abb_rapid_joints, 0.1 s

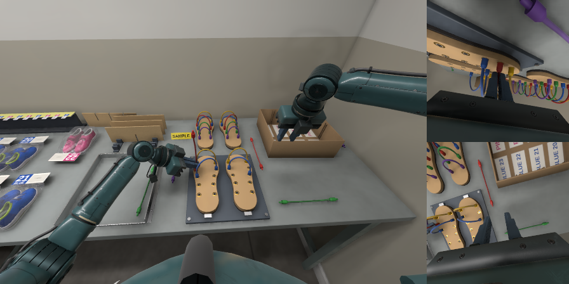R joints 105 56 -105 105 84 -75 -125, 507 -269 202, 28 -1 -96, -8 -100 -1, 30. L joints 32 20 -33 87 67 -65 -45, 531 32 66, 26 -74 -62, 95 32 1, 4. Torso joints 444. Base. Camera 110 -6 540, 75 -5 -66, -7 -100 0
T_ROB_R: MoveAbsJ [104.7,55.7,-105.0,105.0,84.3,-75.2,-125.2], vmax, fine, tool0;
T_ROB_R: g_MoveTo 29.8;
T_ROB_L: MoveAbsJ [31.8,20.2,-32.8,87.2,67.2,-64.9,-44.6], vmax, fine, tool0;
T_ROB_L: g_MoveTo 4.5;
Set_torso [444.1];
Set_base [0.0,0.0,0.0];

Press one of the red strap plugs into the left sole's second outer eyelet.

T_ROB_R: MoveAbsJ [104.7,55.4,-104.9,104.4,84.6,-75.4,-125.5], vmax, fine, tool0;
T_ROB_L: MoveAbsJ [31.6,20.0,-33.7,85.9,66.2,-65.5,-44.3], vmax, fine, tool0;
T_ROB_L: g_MoveTo 0.0;
Set_torso [442.7];
Set_base [-0.1,0.1,0.0];
